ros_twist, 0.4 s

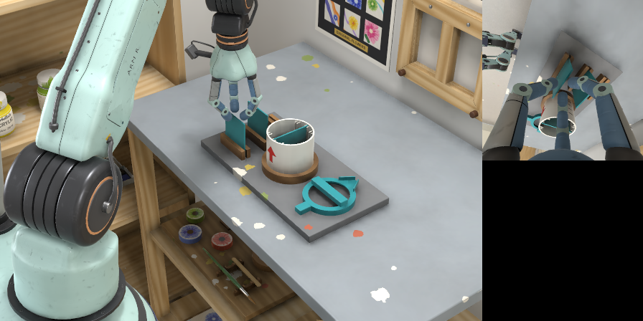R 419 308 930, 1 -1 -100, 100 4 1, 20, tips 0 -17 147, 16 9 147, -15 9 147. Base. Camera -234 -822 1762, 41 70 -59, 85 -52 -2

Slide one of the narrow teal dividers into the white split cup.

twist: {linear: {x: -0.001, y: 0.000, z: -0.017}, angular: {x: 0.00, y: 0.00, z: 0.00}}
gripper: {position: 0.006}
thumb: {thumb_x: 0.000, thumb_y: 0.014, thumb_z: 0.000}
index: {index_x: -0.008, index_y: -0.004, index_z: 0.000}
middle: {middle_x: 0.010, middle_y: -0.006, middle_z: 0.000}
cmd_vel: {linear: {x: 0.000, y: 0.000}, angular: {z: 0.000}}
